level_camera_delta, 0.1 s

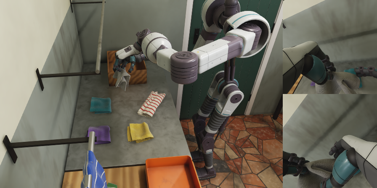R -130 835 1376, -31 24 -92, -94 8 34, 88, tips 21 3 153, 30 112 155, 6 112 154. L -137 774 1301, -26 96 13, 86 17 47, 0, tips 17 -45 153, 34 -60 154, 5 -65 155. Base. Camera 1913, 0 60 80, 100 1 0

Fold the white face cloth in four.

R494503487500500500501t500501500i500500500m500500500 L500499500t507475491i495515494m501509495 B500500500
